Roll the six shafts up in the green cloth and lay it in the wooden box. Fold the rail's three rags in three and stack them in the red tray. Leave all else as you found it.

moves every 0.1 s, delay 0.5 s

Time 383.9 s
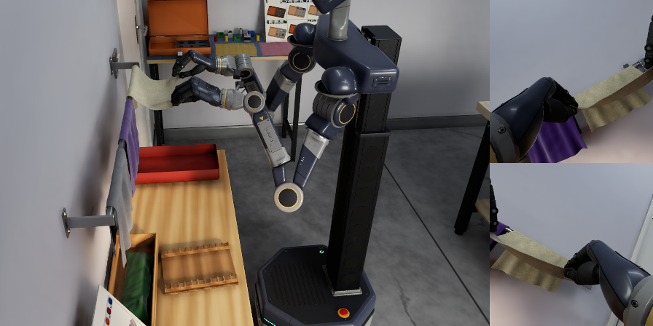C533 R441661641417549473451413494000t516542625i522553626m504549627r488547622l472549609e516724697 L446661594413549508549587506000t513458624i521448626m503450626r487453621l472451609e533722553

hold
hold
hold
hold
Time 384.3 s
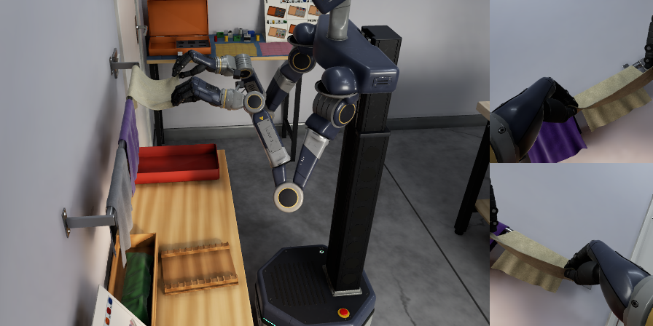C533 R441661641417549473451413494000t516542625i522553626m504549627r488547622l472549609e516724697 L446661594413549508549587506000t513458624i521448626m503450626r487453621l472451609e533722553

hold
hold
hold
hold
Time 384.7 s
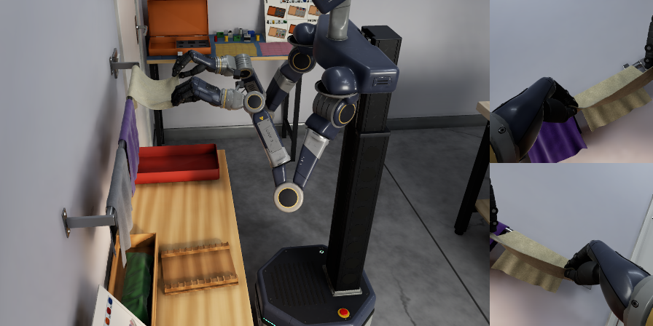C533 R441661641417549473451413494000t516542625i522553626m504549627r488547622l472549609e516724697 L446661594413549508549587506000t513458624i521448626m503450626r487453621l472451609e533722553

hold
B494500500
B482500500
B467500500
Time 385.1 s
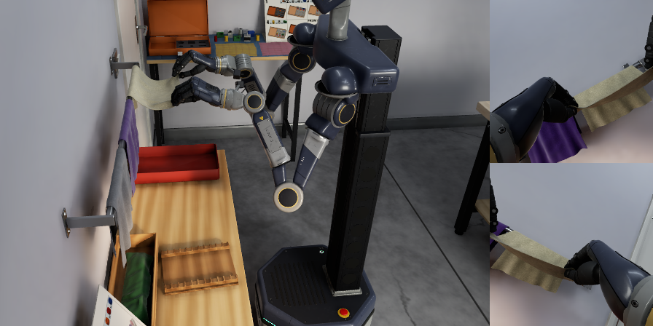C533 R441661641417549473451413494000t516542625i522553626m504549627r488547622l472549609e515724697 L446661594413549508549587506000t513458624i521449626m503449626r487453621l472451609e533722553

B455500501
B447500501
B441500501
B439500500
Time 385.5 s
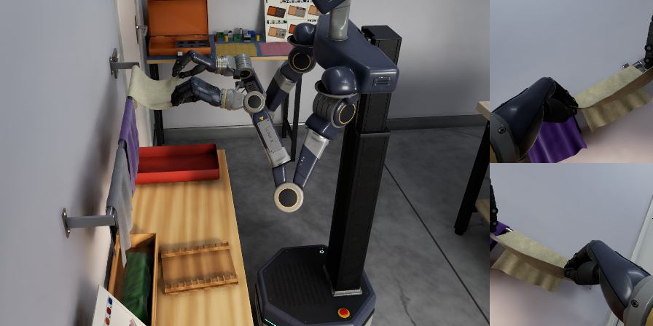C533 R441662641417550473450414494000t516542625i522553626m504549627r488547622l472549609e519724698 L447662594413549508550586506000t512458624i521449626m503449626r487453621l472451609e536722554

B442500500
B447500500
B455500501
B467500501
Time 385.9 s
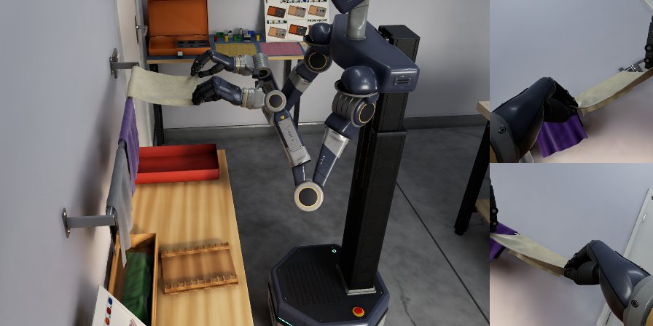C533 R463661644417549473451413494000t516542625i522553626m504549627r488547622l472549609e541724700 L469661596413549508549587506000t512458624i521449626m503449626r487453621l472451609e558722556

L499500500 B480500500
B493499500
B500496503
B502490509
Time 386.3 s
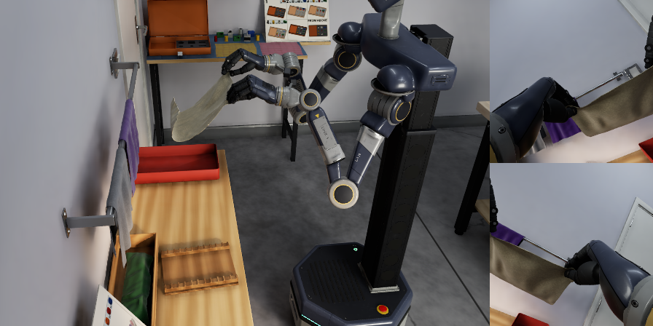C533 R488661647417549473451413494000t516542625i522553626m504549627r488547622l472549609e564724703 L493661599413549507549587506000t512458624i521449626m503449626r487453621l472451609e582722559

B502483514
B503477519
B503471524
B504465528
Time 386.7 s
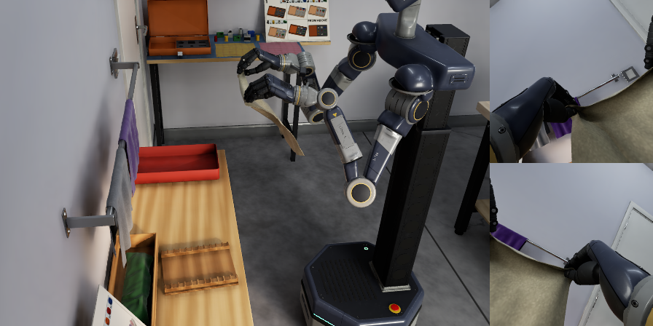C533 R495661647417549473451413494000t516542625i522553626m504549627r488547622l472549609e569724704 L501661600413549507549587506000t512458624i521449626m503449626r487453621l472451609e587721560

B505459533
B507454537
B507449541
B508445545
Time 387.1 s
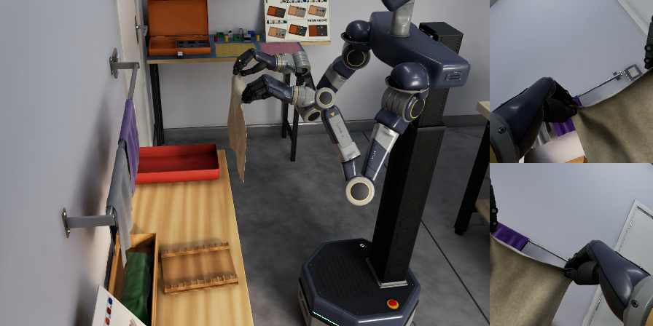C533 R492661648419549469451413491000t516542625i522553626m504549627r488547622l472549609e563724710 L500661601413549503549587508000t512458624i521449626m503449626r487453621l472451609e589721567

B509442548
B509438551
R500500501 B509435553
B510433555
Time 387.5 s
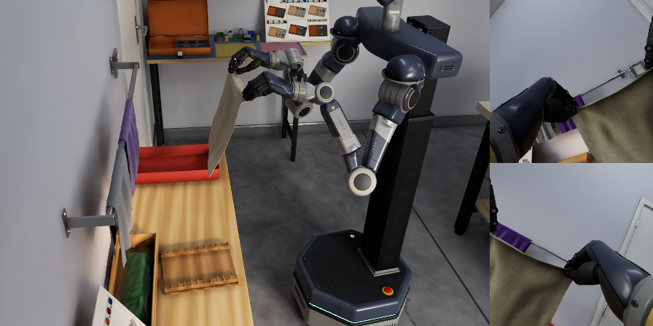C533 R487661652422549460452413486000t516542625i522553626m504549627r488547622l472549609e550724721 L500661606413549494548587513000t513458624i521448626m503449626r487453621l472451609e592721582

B511431556
B511429558
B511429559
B511429558
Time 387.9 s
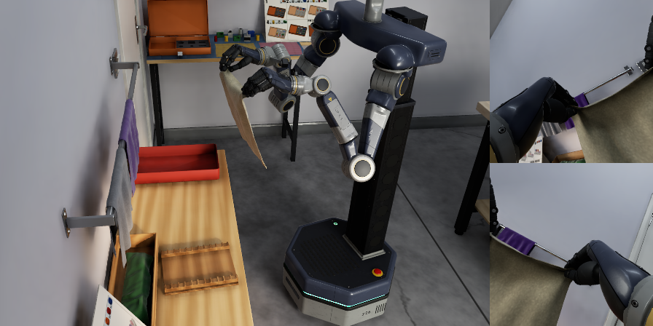C533 R479661655429549449455413479000t516542625i522553626m504549627r488547622l472549609e531724733 L499661612415549481545587520000t513458624i521448626m503449626r487453621l472451609e594722602

B511429557
B511430557
B511432556
B510434554
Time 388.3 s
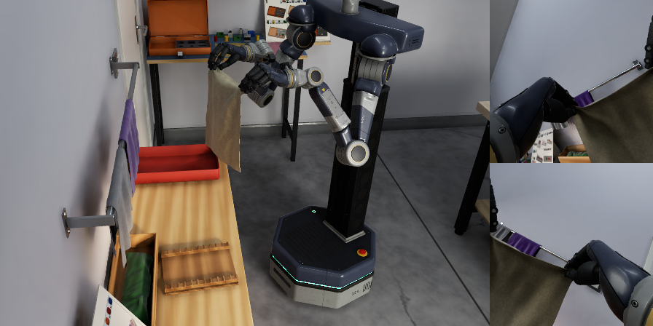C533 R471661658438549439458413473000t516542625i522553626m504549627r488547622l472549609e513724741 L497661618419549468542587527000t512458624i521449626m503449626r487453621l472451609e593721620

B509437552
B509441549
B508444545
B507448542
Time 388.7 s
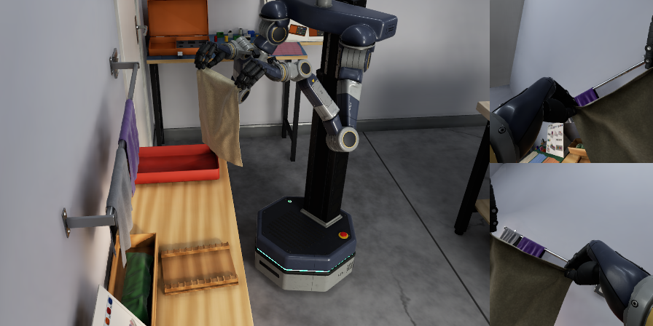C533 R460661659451549428464413465000t516542625i522553626m504549627r488547622l472549609e482724750 L493661625427549453536587535000t512458624i521449626m503449626r487453621l472451609e585721648

B507453539
B506458534
B505464530
B504470525
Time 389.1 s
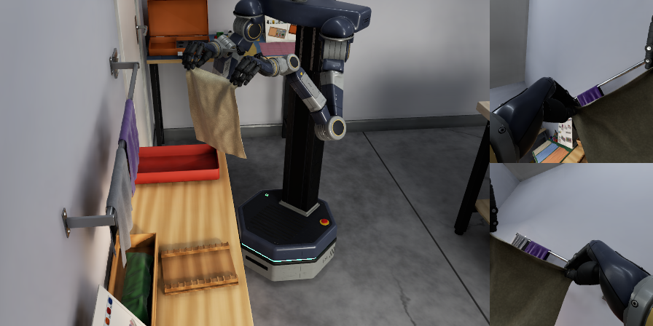C533 R451661659463549421470413460000t515542625i522553626m504549627r488547622l472549609e459724751 L489661630435549442530587540000t512458624i521449626m503449626r487453621l472451609e577721667

B503475520
B502481515
B501488510
B500494505
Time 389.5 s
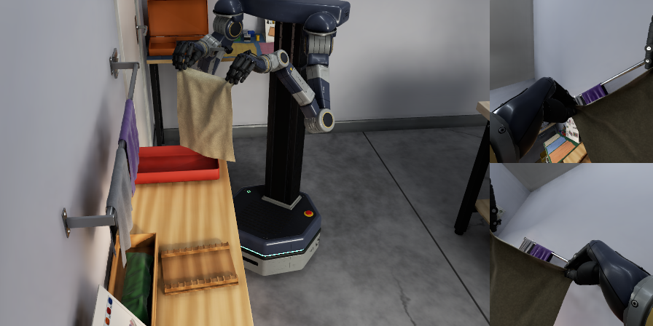C533 R444661657472549418475413457000t515542625i522553626m504549627r488547622l472549609e443724750 L485661633442549435525587543000t512458624i521449626m503449626r487453621l472451609e569721679

hold
hold
hold
hold
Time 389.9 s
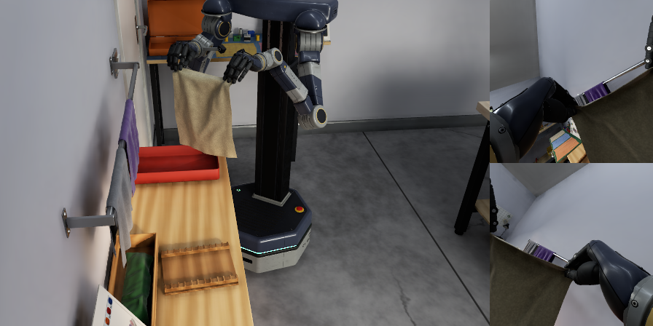C533 R441661656477549416477413456000t515542625i522553626m504549627r488547622l472549609e436724749 L483661635446549432523587544000t512458624i521449626m503449626r487453621l472451609e566722684

hold
hold
hold
hold
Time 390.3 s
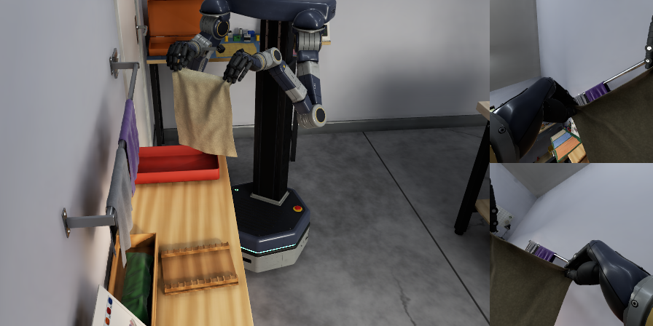C533 R441661656477549416478413455000t515542625i522553626m504549627r488547622l472549609e436724749 L484661635446549432522587544000t512458624i521449626m503449626r487453621l472451609e565721684

hold
hold
hold
hold
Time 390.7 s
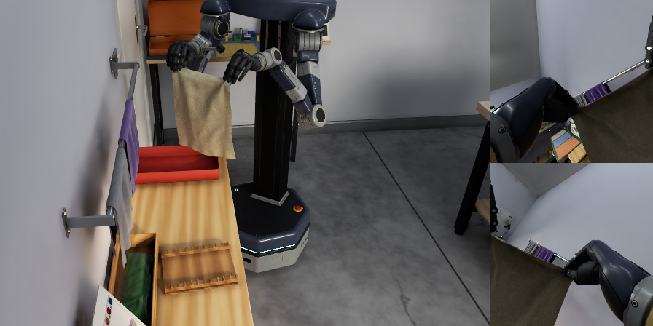C533 R441661656477549416478413455000t515542625i522553626m504549627r488547622l472549609e436724749 L484661635446549432523587544000t513458624i521449626m503449626r487453621l472451609e565721684

hold
hold
hold
hold
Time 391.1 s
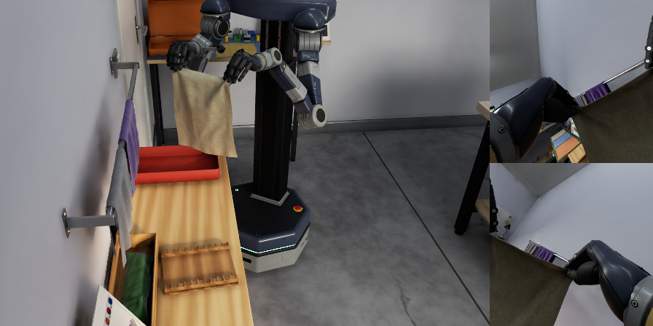C533 R441661656477549416478413455000t515542625i522553626m504549627r488547622l472549609e436724749 L484661635446549432522587544000t512458624i521449626m503449626r487453621l472451609e565721684

hold
hold
hold
hold
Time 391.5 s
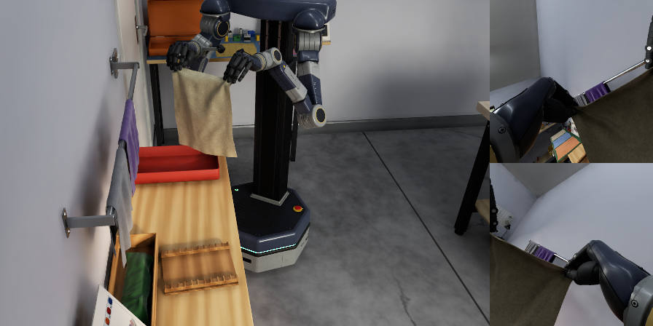C533 R441661656477549416478413455000t515542625i522553626m504549627r488547622l472549609e436724749 L484661635446549432522587544000t512458624i521449626m503449626r487453621l472451609e565721684

hold
hold
hold
hold
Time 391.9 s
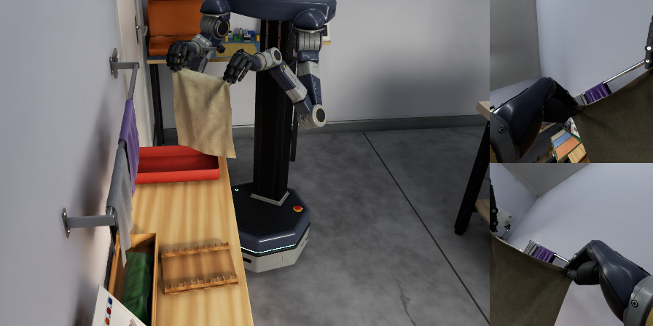C533 R441661656477549416478413455000t515542625i522553626m504549627r488547622l472549609e436724749 L484661635446549432523587544000t512458624i521449626m503449626r487453621l472451609e565721684

hold
hold
hold
hold
